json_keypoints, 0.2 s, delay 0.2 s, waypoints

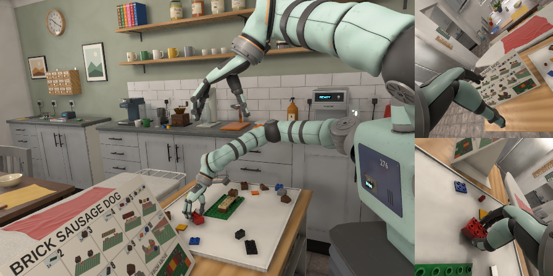R 590 -268 882, 0 -1 -100, 80 60 -1, 27, tips 13 20 104, 20 59 105, 5 58 105. L 486 107 1300, 0 0 -100, -100 0 0, 81, tips 13 10 103, 18 -89 104, 3 -90 105. Base. Camera 494 699 1385, 4 -97 -22, -100 -3 -6
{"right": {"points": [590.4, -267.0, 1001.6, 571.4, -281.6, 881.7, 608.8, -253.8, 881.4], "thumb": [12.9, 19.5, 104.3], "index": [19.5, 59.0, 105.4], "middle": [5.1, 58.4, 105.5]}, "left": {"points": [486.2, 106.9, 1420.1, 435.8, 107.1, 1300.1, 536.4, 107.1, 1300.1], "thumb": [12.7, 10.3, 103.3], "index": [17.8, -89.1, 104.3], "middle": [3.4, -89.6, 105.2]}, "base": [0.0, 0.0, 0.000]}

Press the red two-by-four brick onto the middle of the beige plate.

{"right": {"points": [571.2, -287.7, 1031.6, 555.9, -295.1, 911.7, 585.3, -281.5, 911.5], "thumb": [13.7, 35.9, 100.5], "index": [18.9, 52.1, 103.3], "middle": [4.6, 49.6, 103.0]}, "left": {"points": [486.5, 106.4, 1420.9, 436.0, 106.4, 1301.0, 536.6, 106.5, 1300.8]}, "base": [0.1, 0.0, 0.000]}
